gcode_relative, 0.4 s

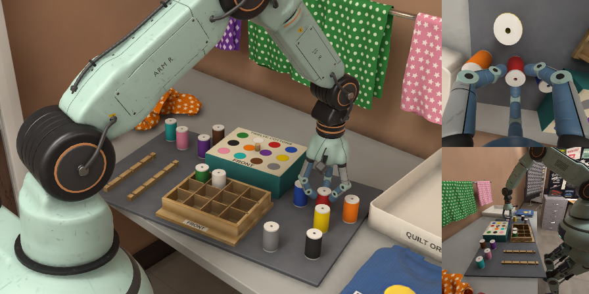R 524 -128 844, 0 0 -100, 10 99 0, 30, tips 0 -23 147, 20 12 146, -20 11 147. Base. Camera -447 -712 1603, 64 59 -50, 68 -74 0

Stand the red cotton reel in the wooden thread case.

G91 G1 X-0.4 Y0.5 Z14.8 A0.0 B0.0 C0.0 S12.5
M100 (thumb) 0.0 6.7 -3.3
M100 (index) -8.7 -5.6 -4.9
M100 (middle) 9.6 -5.0 -5.7
